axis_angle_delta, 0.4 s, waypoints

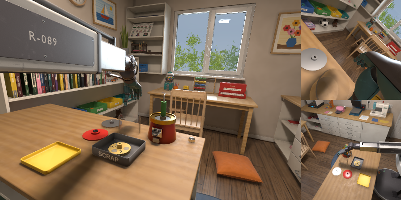R 800 96 175, 1 0 -100, 99 13 1, 93, tips 16 -22 117, 21 115 113, 4 116 116, -12 117 113, -28 110 92. Base. Camera 82 -237 380, 93 28 -24, 30 -95 4

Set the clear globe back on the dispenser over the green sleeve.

position: 0.0 0.7 -5.9; rotation: 0.86 -0.49 0.15 0.2; thumb: -0.1 -0.7 -0.6; index: 0.0 0.8 -0.7; middle: 0.0 0.8 -0.6; ring: 0.0 0.7 -0.6; little: -0.2 0.9 -0.9
base: 0.0 0.0 0.0
